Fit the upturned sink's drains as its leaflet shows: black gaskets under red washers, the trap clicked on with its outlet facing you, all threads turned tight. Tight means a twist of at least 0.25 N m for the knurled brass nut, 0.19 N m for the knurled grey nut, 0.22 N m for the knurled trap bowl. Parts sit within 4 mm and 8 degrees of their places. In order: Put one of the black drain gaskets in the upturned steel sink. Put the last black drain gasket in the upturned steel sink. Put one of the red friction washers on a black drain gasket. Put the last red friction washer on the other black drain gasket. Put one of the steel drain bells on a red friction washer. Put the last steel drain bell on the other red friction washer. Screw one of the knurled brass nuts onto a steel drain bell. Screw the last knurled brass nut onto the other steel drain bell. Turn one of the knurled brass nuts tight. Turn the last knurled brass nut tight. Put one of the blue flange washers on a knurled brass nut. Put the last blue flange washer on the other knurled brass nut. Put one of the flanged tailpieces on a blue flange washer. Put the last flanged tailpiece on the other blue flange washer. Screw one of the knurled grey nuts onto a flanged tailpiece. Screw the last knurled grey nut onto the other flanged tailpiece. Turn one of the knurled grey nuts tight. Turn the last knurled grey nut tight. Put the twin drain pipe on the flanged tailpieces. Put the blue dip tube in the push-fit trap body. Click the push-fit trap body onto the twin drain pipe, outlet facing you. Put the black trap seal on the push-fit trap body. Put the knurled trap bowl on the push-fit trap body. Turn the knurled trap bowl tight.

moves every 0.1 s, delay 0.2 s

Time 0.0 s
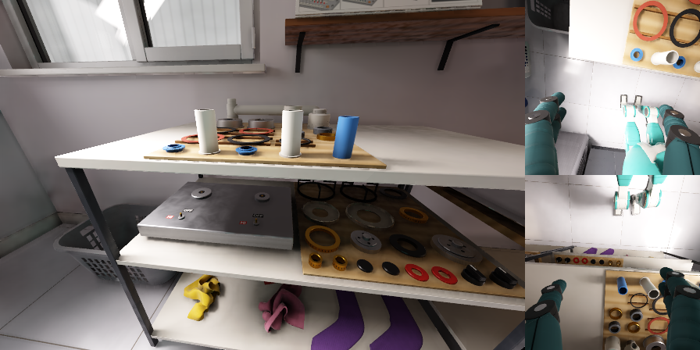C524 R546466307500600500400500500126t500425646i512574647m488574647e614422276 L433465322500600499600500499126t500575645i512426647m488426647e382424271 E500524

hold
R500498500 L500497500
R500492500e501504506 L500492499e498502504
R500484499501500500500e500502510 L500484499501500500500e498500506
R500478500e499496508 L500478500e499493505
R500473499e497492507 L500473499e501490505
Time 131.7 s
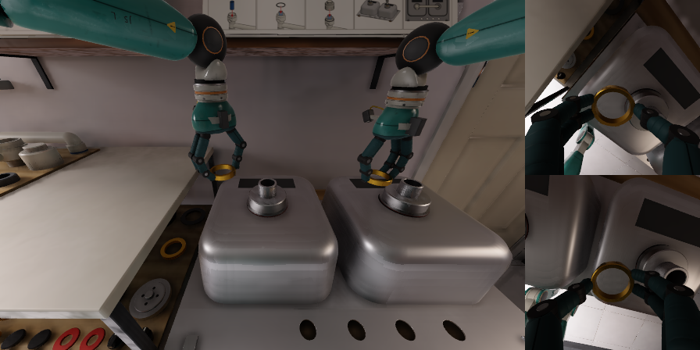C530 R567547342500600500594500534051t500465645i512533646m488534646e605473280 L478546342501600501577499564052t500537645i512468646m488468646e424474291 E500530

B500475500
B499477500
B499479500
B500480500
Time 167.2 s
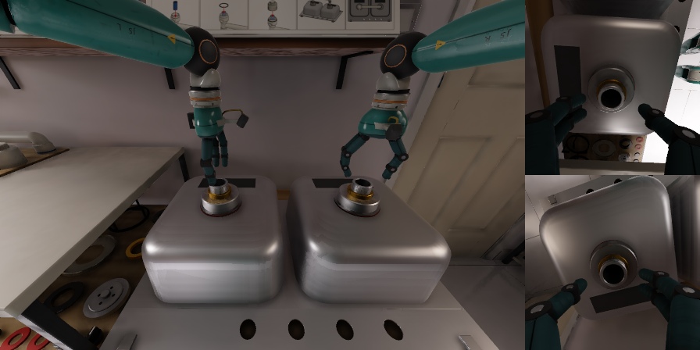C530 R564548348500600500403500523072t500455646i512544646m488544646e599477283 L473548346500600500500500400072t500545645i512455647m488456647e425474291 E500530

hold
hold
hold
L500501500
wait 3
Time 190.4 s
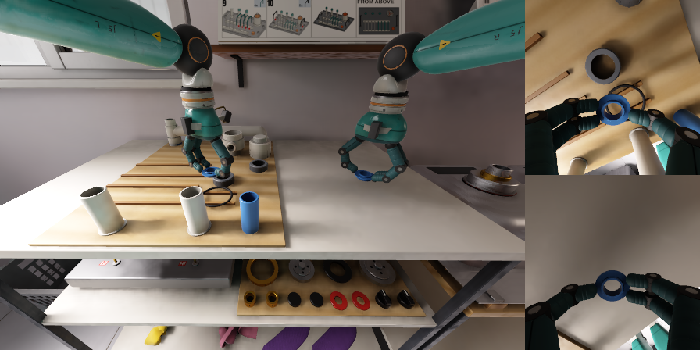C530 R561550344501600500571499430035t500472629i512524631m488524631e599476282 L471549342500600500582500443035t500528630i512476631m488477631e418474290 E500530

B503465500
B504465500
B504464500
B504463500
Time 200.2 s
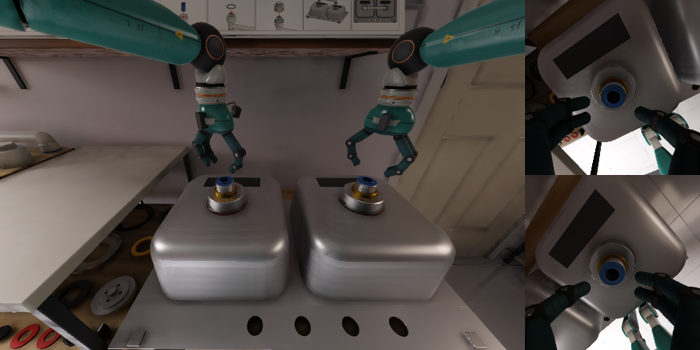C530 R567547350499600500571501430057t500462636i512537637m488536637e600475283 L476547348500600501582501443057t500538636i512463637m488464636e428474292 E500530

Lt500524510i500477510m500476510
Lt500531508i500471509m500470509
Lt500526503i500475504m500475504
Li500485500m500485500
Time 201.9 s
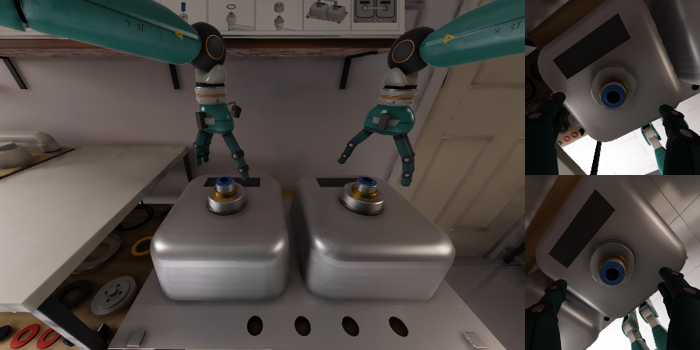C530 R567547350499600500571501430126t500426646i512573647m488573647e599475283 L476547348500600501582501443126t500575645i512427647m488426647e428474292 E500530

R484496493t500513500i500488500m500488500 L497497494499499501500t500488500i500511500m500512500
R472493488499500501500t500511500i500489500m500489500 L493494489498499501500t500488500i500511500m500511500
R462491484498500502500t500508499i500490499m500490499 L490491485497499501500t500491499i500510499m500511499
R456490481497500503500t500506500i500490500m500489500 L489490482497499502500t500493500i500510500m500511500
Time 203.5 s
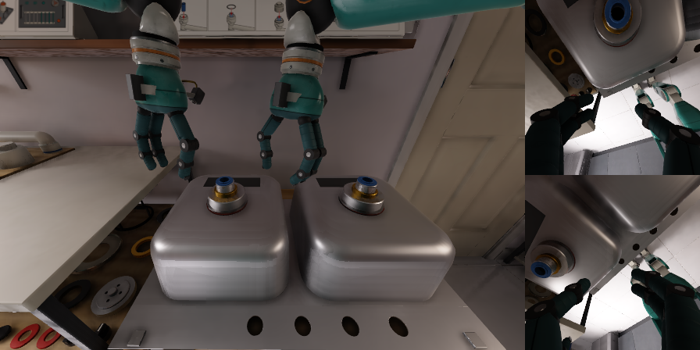C530 R507533322487598487571500429055t500462646i512533647m488533647e579473291 L459532320491598484586500449055t500539646i512466647m488467647e405464285 E500530

Rt500506499i500497499m500498499 Lt500494499i500502499m500502499
Rt500503500i500502500m500502500 Lt500497500i500498500m500498500
Rt500502500 Lt500497500
R500500500i500502500
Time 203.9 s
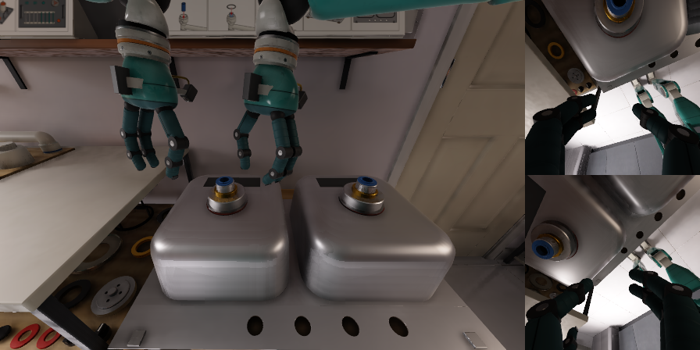C530 R499531318485598485571500429048t500466645i512530646m488530646e574473292 L458530317490598483587500450047t500535645i512470646m488470646e404463284 E500530

hold
B500502500
B500503500
L499500500 B499505500
B499506500
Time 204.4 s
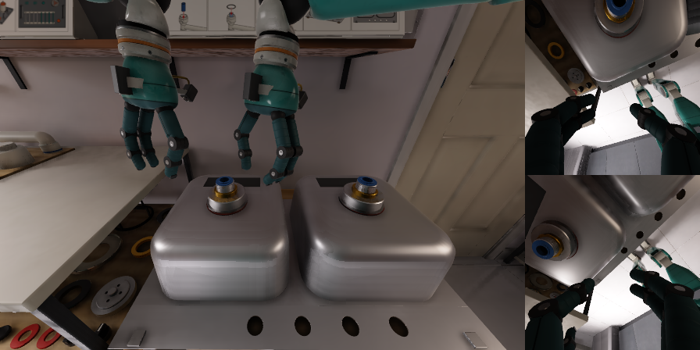C530 R499531318485598485571500429048t500466645i512532646m488532646e574473292 L458530317490598482587500450047t500533645i512468646m488468646e403463284 E500530

B499507500
B499509500
B499511500
B499512500
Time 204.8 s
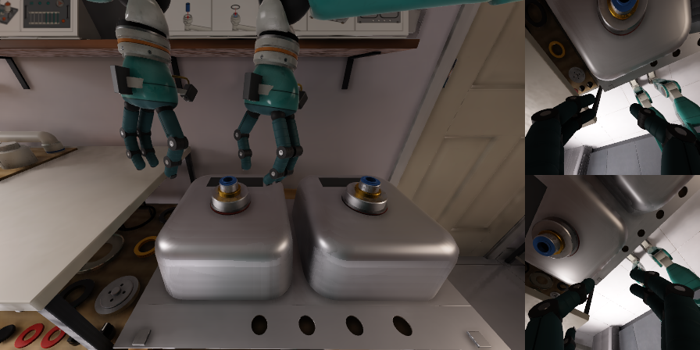C530 R499531318485598485571500429048t500466645i512532646m488532646e573473292 L458530317490598483587500450047t500533645i512468646m488468646e403463284 E500530

B499514500
B499515500
B498516500
B498518500
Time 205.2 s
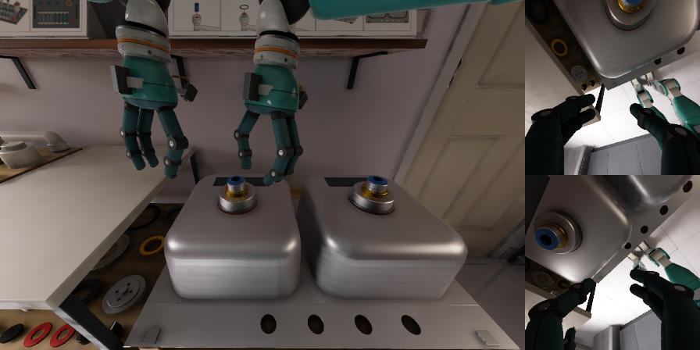C530 R499531318485598485571500429048t500466645i512532646m488532646e574473292 L458530317490598482587500450047t500533645i512468646m488468646e404463284 E500530

B498519500
B498520500
B498522500
B498524500
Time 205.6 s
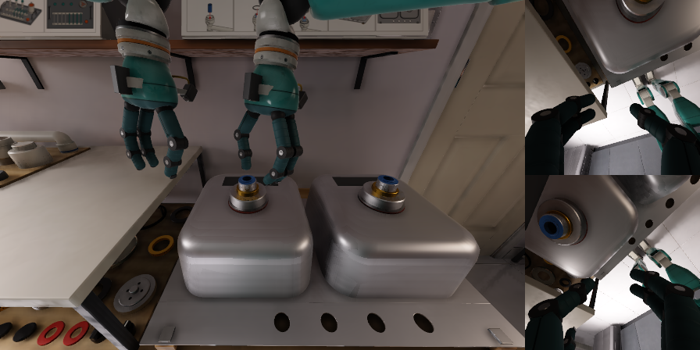C530 R499531318485598485571500429048t500466645i512532646m488532646e573473292 L458530317490598483587500450047t500533645i512468646m488468646e402463284 E500530

B498525500
B497526500
B497526500
B497527500
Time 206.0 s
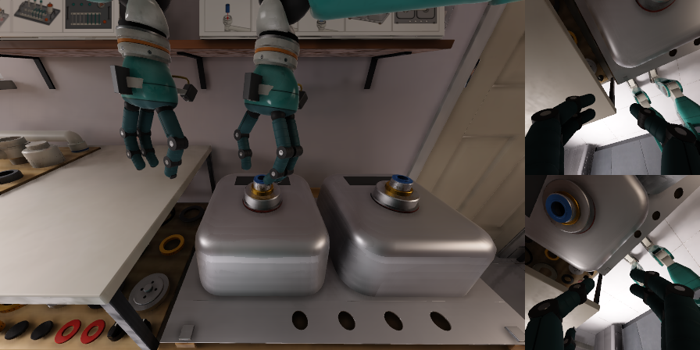C530 R499531318485598485571500429048t500466645i512532646m488532646e573473292 L458530317490598482587500450047t500533645i512468646m488468646e402463284 E500530

B497529501
B497531501
B497532500
B497532500
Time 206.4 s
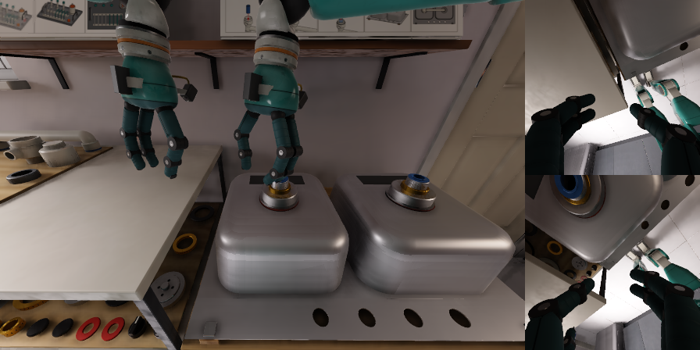C530 R499531318485598485571500429048t500466645i512532646m488532646e572473292 L458530317490598482587500450047t500533645i512468646m488468646e402463284 E500530

B497533500
B497534500
B497535500
B496535500
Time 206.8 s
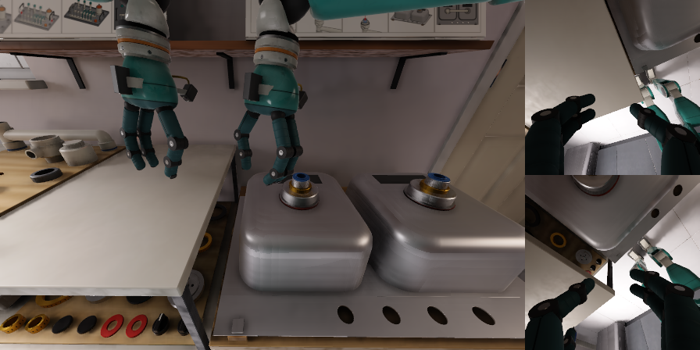C530 R499531318485598485571500429048t500466645i512532646m488532646e572473292 L458530317490598482587500450047t500533645i512468646m488468646e401463284 E500530

B496536500
B496537500
B497538500
B497538500
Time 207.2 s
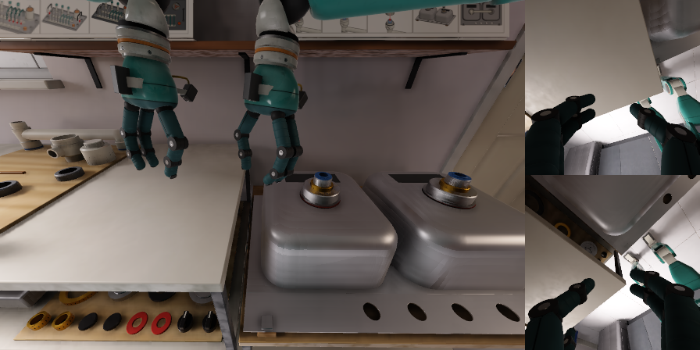C530 R499531318485598485571500429048t500466645i512532646m488532646e574473292 L458530317490598482587500450047t500533645i512468646m488468646e403463284 E500530

B496539500
B496539500
B496539500
B496540500
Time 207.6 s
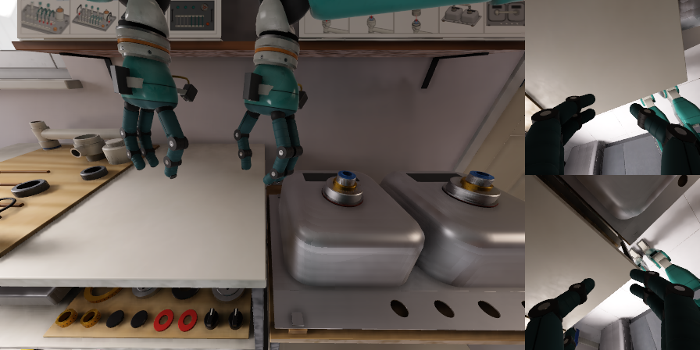C530 R499532318485598485571500429048t500466645i512532646m488532646e574473292 L458531317490598482587500450047t500533645i512468646m488468646e404463284 E500530

B496541500
B496541501
B496541501
B496541500
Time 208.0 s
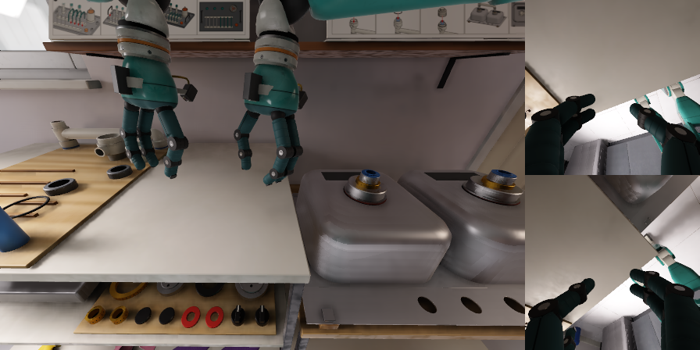C530 R499531318485598485571500429048t500466645i512532646m488532646e572473292 L458530317490598482587500450047t500533645i512468646m488468646e401463284 E500530

B496541500
B496540500
B496540500
B496541500
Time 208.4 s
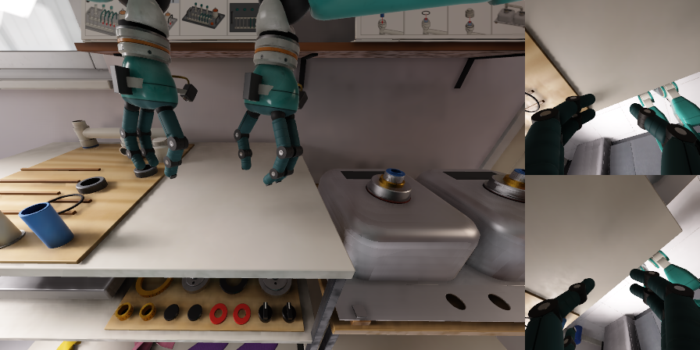C530 R499531318485598485571500429048t500466645i512532646m488532646e572473292 L458530317490598482587500450047t500533645i512468646m488468646e401463284 E500530

B496541500
B496541500
B496540500
B496539500
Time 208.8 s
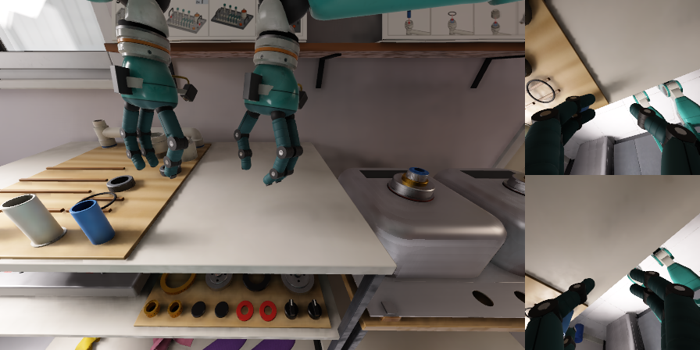C530 R499531318485598485571500429048t500466645i512532646m488532646e574473292 L458530317490598482587500450047t500533645i512468646m488468646e404463284 E500530

B496539500
B496539500
B496539500
B496538500
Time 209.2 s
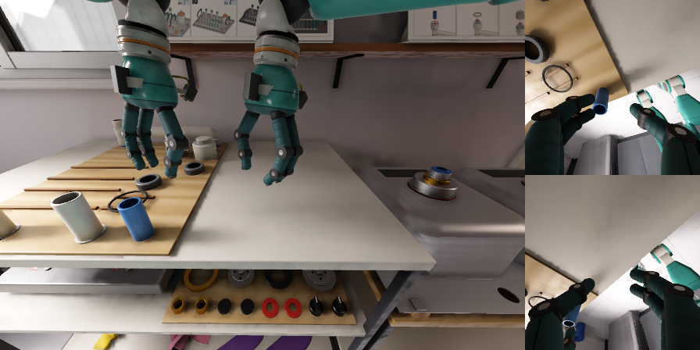C530 R499531318485598485571500429048t500466645i512532646m488532646e572473292 L458530317490598482587500450047t500533645i512468646m488468646e401463284 E500530

B496537500
B497536501
B497536501
B496535500
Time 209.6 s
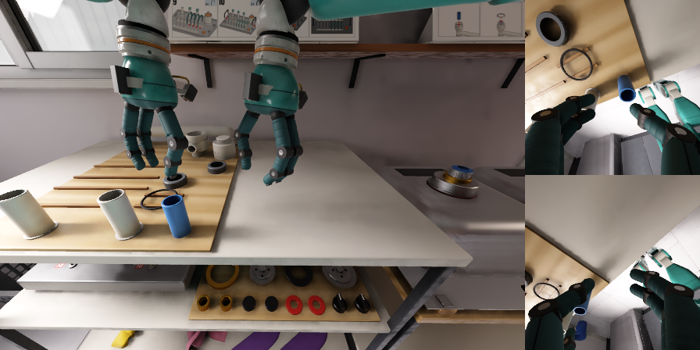C530 R499531318485598485571500429048t500466645i512532646m488532646e572473292 L458530317490598482587500450047t500533645i512468646m488468646e402463284 E500530

B496534500
B497534500
B497533500
B497531500
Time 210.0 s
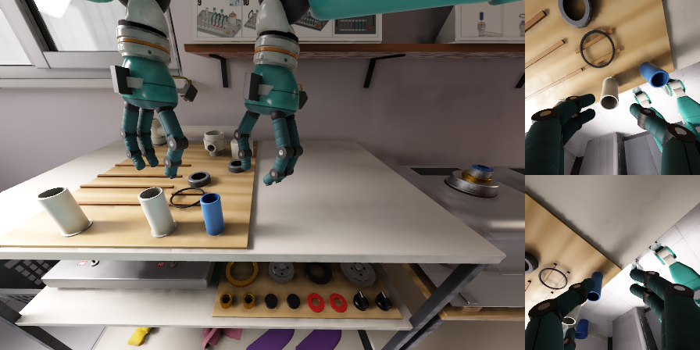C530 R499531318485598485571500429048t500466645i512532646m488532646e574473292 L458530317490598482587500450047t500533645i512468646m488468646e404463284 E500530

B497530500
B497530500
B497528500
B497527500
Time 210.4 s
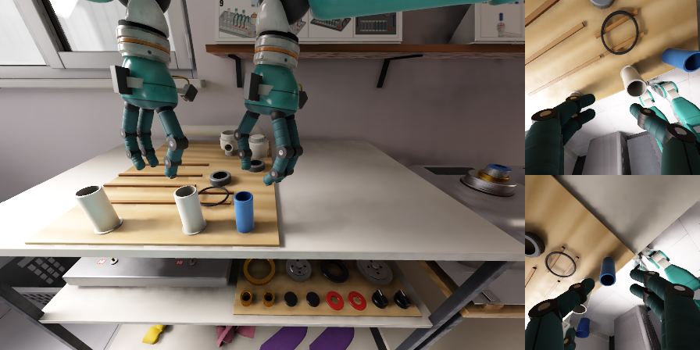C530 R499531318485598485571500429048t500466645i512532646m488532646e574473292 L458530317490598482587500450047t500533645i512468646m488468646e404463284 E500530

B498526500
B498525500
B498524500
B498522500
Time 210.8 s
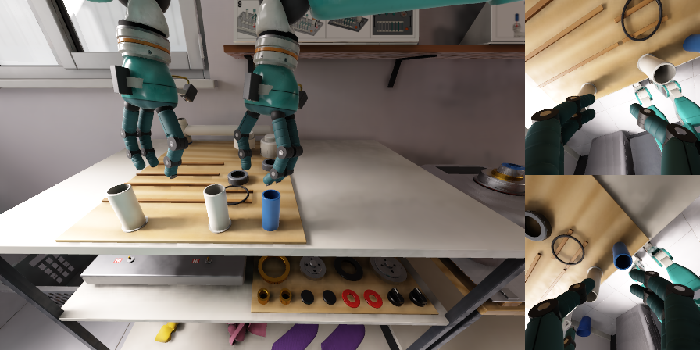C530 R499531318485598485571500429048t500466645i512532646m488532646e573473292 L458530317490598483587500450047t500533645i512468646m488468646e402463284 E500530

B498521500
B498519500
B498518500
B498517500
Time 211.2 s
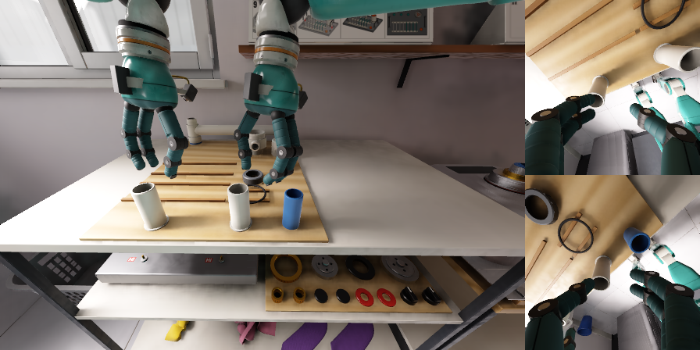C530 R499531318485598485571500429048t500466645i512532646m488532646e573473292 L458530317490598482587500450047t500533645i512468646m488468646e403463284 E500530

B498516500
B499514500
B499512500
B499511500
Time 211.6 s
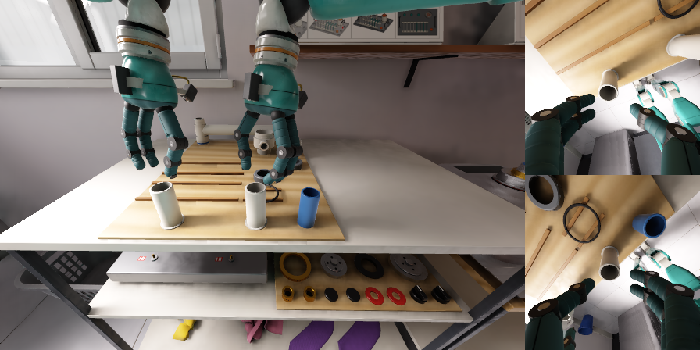C530 R499531318485598485571500429048t500466645i512532646m488532646e574473292 L458530317490598482587500450047t500533645i512468646m488468646e404463284 E500530

B499509500
B499508500
B499507500
B499505500
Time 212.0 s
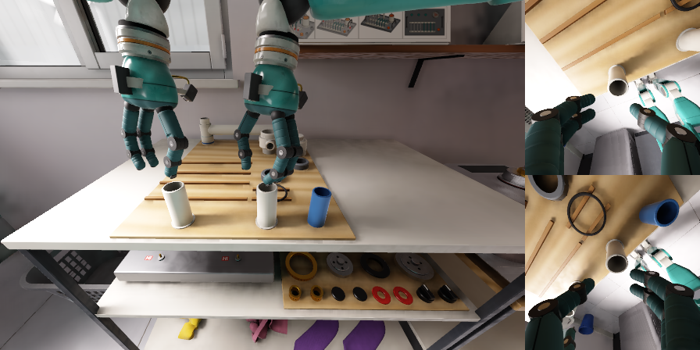C530 R499531318485598485571500429048t500466645i512532646m488532646e574473292 L458530317490598482587500450047t500533645i512468646m488468646e404463284 E500530

B500503500
hold
hold
hold
